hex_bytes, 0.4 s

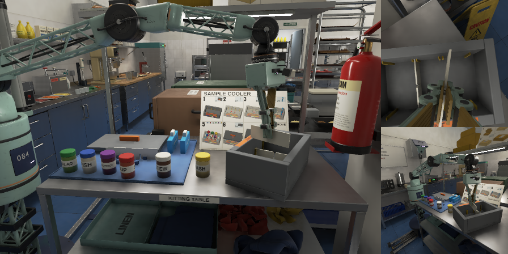R 274 267 837, 9 99 -11, -76 0 -65, 3. Base. Camera 1302, 0 28 96, 100 2 0

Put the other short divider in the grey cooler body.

7DC7F693381C828706FFF800800800
